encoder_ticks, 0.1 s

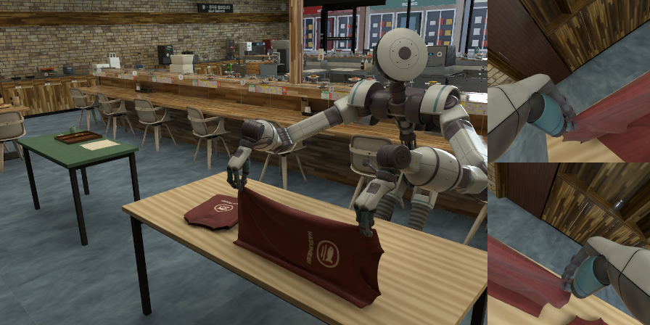R joints 84 40 -41 85 45 -82 27, 891 -303 279, -4 0 -100, 100 -1 -4, 0, tips 23 49 153, 31 67 155, 4 58 153. L joints 85 40 -43 84 46 -81 27, 896 297 279, -5 0 -100, -100 1 5, 0, tips 22 -44 154, 30 -64 155, 6 -65 154. Torso joints 451. Base. Camera 2020 899 909, -66 -69 -30, -71 70 -4
3003,2498,1585,3019,2558,1113,2360,0,23,49,153,31,67,155,4,58,153,3020,2499,1559,3009,2577,1127,2356,0,22,-44,154,30,-64,155,6,-65,154,451,0,0,2048

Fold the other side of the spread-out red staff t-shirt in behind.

3006,2497,1585,3017,2558,1112,2358,0,27,86,136,29,41,142,7,49,148,3019,2500,1560,3009,2576,1129,2356,0,26,-86,135,28,-36,142,7,-54,148,451,0,0,2048
